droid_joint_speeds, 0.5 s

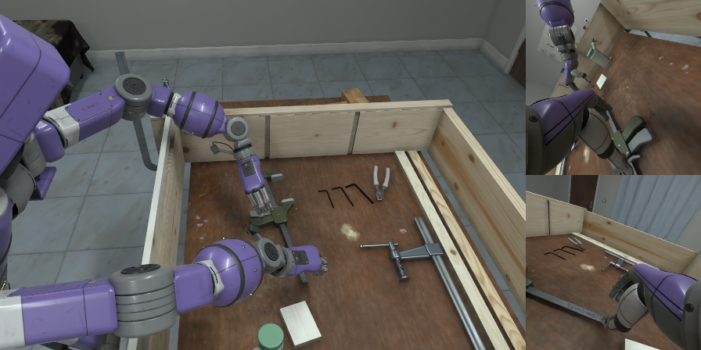R joints 122 -1 -134 57 -116 19 -88, 688 83 92, 9 30 -95, 98 14 14, 35, tips 15 22 124, 21 72 125, 4 72 125, -12 72 122. L joints 116 55 -115 65 -33 48 68, 597 326 89, 34 2 -94, -7 100 0, 93, tips 15 12 123, 19 -106 124, 4 -86 124, -13 -93 123. Torso joints 399. Camera 535 -500 958, 6 73 -68, 100 -8 0

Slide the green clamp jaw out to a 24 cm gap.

[0.00, 0.00, 0.00, 0.00, 0.00, 0.00, 0.00, 0.64, 0.000, 0.000, 0.000, 0.000, 0.000, 0.000, 0.000, 0.000, 0.000, 0.000, 0.000, 0.000, 0.00, 0.00, 0.00, 0.00, 0.00, 0.00, 0.00, 0.26, 0.000, 0.000, 0.000, -0.003, 0.000, 0.000, 0.005, 0.032, -0.071, 0.005, 0.058, -0.100, 0.000]
